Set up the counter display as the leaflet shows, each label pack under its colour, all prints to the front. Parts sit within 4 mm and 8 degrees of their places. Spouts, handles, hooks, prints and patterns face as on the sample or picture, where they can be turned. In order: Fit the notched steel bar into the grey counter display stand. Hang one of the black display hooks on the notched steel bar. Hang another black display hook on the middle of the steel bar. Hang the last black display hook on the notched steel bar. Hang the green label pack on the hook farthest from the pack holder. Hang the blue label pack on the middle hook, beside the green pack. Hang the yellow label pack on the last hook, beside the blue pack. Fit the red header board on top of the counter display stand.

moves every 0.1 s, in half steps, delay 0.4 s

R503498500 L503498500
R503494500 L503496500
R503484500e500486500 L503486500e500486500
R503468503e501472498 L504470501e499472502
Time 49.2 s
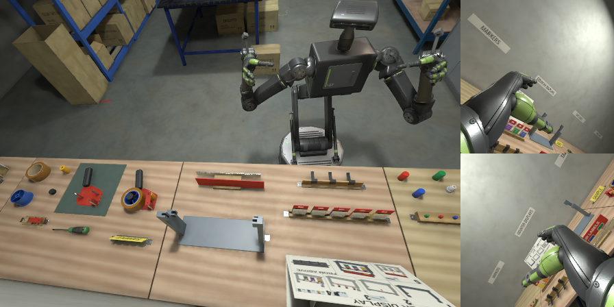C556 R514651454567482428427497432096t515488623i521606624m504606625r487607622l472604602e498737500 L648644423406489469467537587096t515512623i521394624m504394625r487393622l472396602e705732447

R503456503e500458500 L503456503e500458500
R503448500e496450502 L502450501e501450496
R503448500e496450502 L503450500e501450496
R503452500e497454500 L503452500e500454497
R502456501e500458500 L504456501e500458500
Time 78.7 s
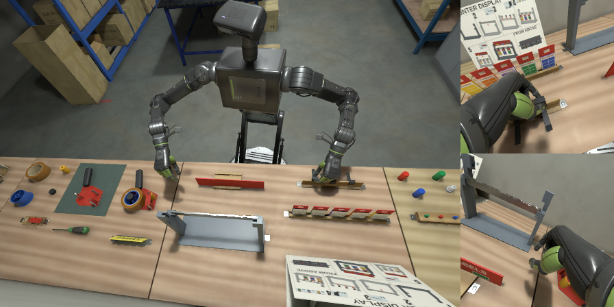C556 R412710368528591471489473404010t515529624i515564626m506543574r490540566l478539560e379701473 L568735367460591498507505600002t515467624i516443625m506456566r490459558l479460553e618709460

L499496502m500499499r499499499
L492486503
L483472504
L466456503
L446448496502500501500
L426452484
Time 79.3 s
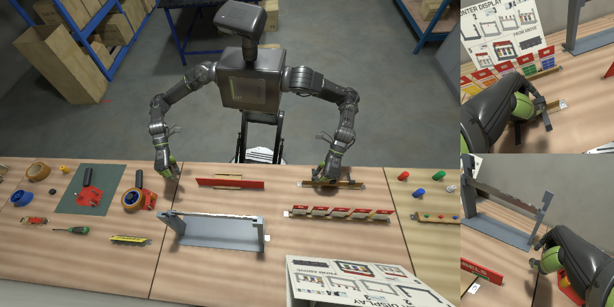C556 R412710368528591471489473404010t515529624i515564626m506543574r490540566l478539560e379701473 L567735367459591498507505600002t515467624i516443624m506456563r490458556l478459551e618709460

L414460474
L418468472501500498500e515456387
L430472474e509450397
L436474477e493466407
L437474478e475492413
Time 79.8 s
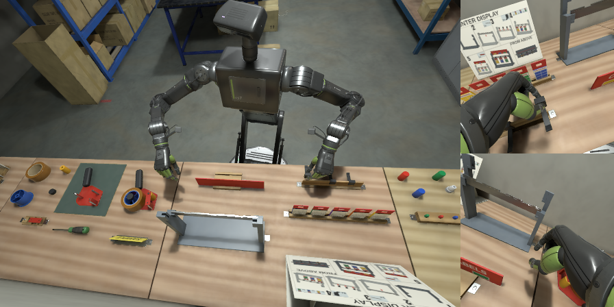C556 R412710368528591471489473404010t515529624i515564626m506543574r490540566l478539560e379701473 L555724365459591499507504600003t515467624i516443624m506455562r489458556l478459551e620706448

L439474479e454520418
L433472477502500501500
L420468471
L410464467
L405460466
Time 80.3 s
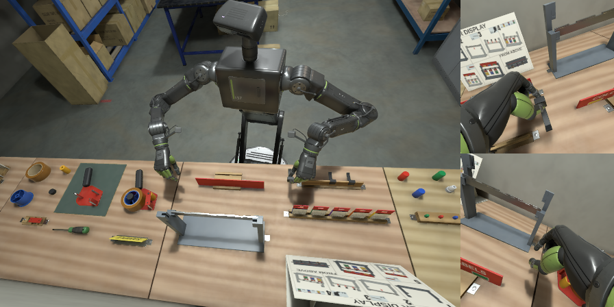C556 R412710368528591471489473404010t515529624i515564626m506543574r490540566l478539560e379701473 L535716358460591499507504600003t515467624i516443624m506455562r489458556l478459551e620698420

R500498503 L407460467
L407460467
L408462469
L408464469
L411468469
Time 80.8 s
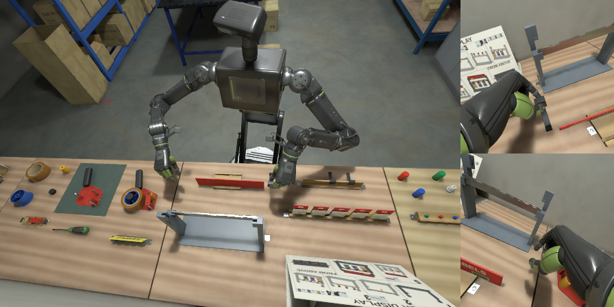C556 R412710368528591471489473404010t515529624i515564626m506543574r490540566l478539560e379701473 L512708349459591501507503600003t515467624i516443624m506455562r489458556l478459551e595707396

L418476472
L429482476
L434484478
L437488478500500503500
L437490478
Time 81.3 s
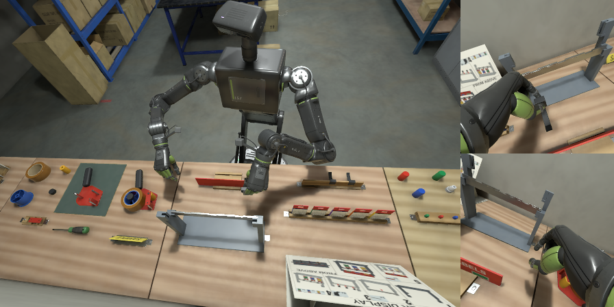C556 R411710368528591471489473404010t515529624i515564626m506543574r490540566l478539560e379701473 L486698340460592501507503600003t515467624i516443624m506455562r489458556l478459551e567702380

L436492479
L436492479
L436492479
L436492479e446468498
L438494481
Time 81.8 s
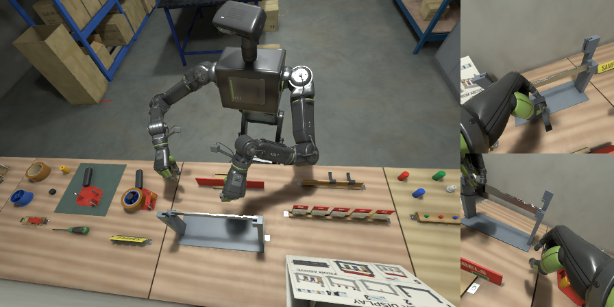C556 R411710368528591471489473404010t515529624i515564626m506543574r490540566l478539560e379701473 L466695334459591501508502600003t515467624i516443624m506455562r489458556l478459551e549696376

L438492481
L442494482e451458502
L452494485e464452498
L466494487e476456498
L478494492e480472502
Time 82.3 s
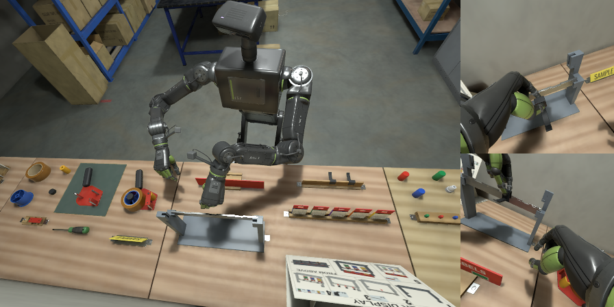C556 R411710368528591471489473404010t515529624i515564626m506543574r490540566l478539560e379701473 L447693328460591501508502600003t515467624i516443624m506455562r489458556l478459551e533688375

L488496495e485484503
Le492490501
hold
hold
hold
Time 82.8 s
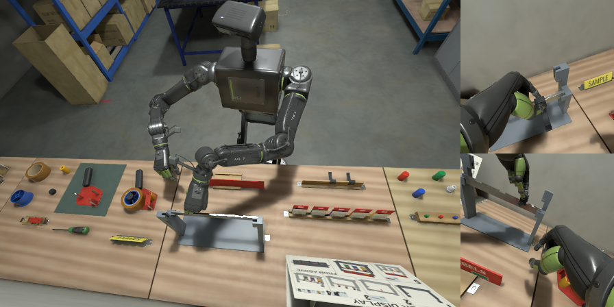C556 R411710368528591471489473404010t515529624i515564626m506543574r490540566l478539560e379701473 L435693324460591501508503600003t515467624i516443624m506455562r489458556l478459551e524678376

hold
L506496502
hold
hold
L503498503
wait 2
